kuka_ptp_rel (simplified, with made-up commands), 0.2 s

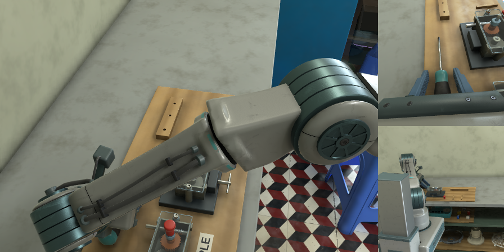R joints -27 68 1 53 -44 82 -54, 689 157 848, 8 -71 -70, -99 -12 0, 50. Torso joints 491. Camera 414 541 1438, 26 -70 -67, -94 -34 -1

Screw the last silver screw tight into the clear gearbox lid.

; hold
